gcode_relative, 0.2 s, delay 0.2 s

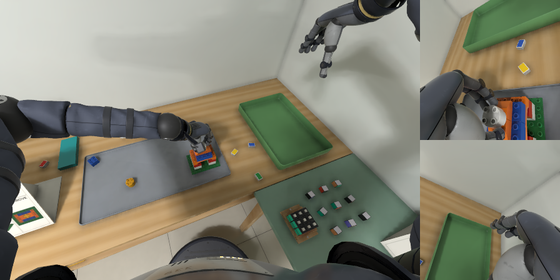R 533 -299 433, 0 0 -100, 100 0 0, 96, tips 15 -12 123, 21 106 124, 4 106 125, -13 107 122, -28 104 102. L 496 0 123, 0 -2 -100, -71 70 -1, 32, tips 14 -22 124, 24 -68 125, 6 -69 124, -10 -43 56, -22 -42 51. Camera 124 -5 665, 59 -4 -81, -7 -100 0

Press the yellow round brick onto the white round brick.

T2 G91 G1 X-3.6 Y9.8 Z25.4 A0.0 B0.0 C1.9 S53.3
T2 M100 (middle) 0.1 0.2 1.1
T2 M100 (ring) 0.0 1.1 3.7
T2 M100 (little) -0.9 0.3 -0.2
